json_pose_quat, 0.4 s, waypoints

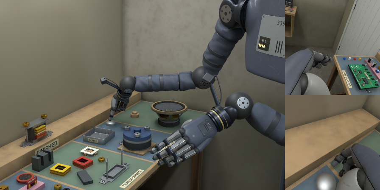R 365 -683 44, 31 -16 -94, -45 -89 0, 37, tips 15 11 124, 15 83 126, 7 43 75, -10 40 66, -22 39 60. L 529 58 243, 53 -60 -60, -78 -62 -7, 96, tips 15 12 123, 21 -106 124, 4 -106 125, -13 -107 122, -28 -104 102. Camera 1009 851 678, -44 -84 -31, -89 46 1
{"right": {"position": [0.365, -0.683, 0.044], "rotation": [0.040, 0.958, -0.229, 0.170], "gripper": 0.037, "thumb": [0.015, 0.011, 0.124], "index": [0.015, 0.083, 0.126], "middle": [0.007, 0.043, 0.075], "ring": [-0.010, 0.040, 0.066], "little": [-0.022, 0.039, 0.060]}, "left": {"position": [0.529, 0.058, 0.243], "rotation": [0.168, 0.798, -0.403, 0.414], "gripper": 0.096, "thumb": [0.015, 0.012, 0.123], "index": [0.021, -0.106, 0.124], "middle": [0.004, -0.106, 0.125], "ring": [-0.013, -0.107, 0.122], "little": [-0.028, -0.104, 0.102]}}

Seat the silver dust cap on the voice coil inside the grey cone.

{"right": {"position": [0.364, -0.682, 0.034], "thumb": [0.015, 0.010, 0.124], "middle": [0.007, 0.043, 0.074], "ring": [-0.009, 0.040, 0.066], "little": [-0.021, 0.039, 0.059]}, "left": {"position": [0.528, 0.058, 0.243]}}
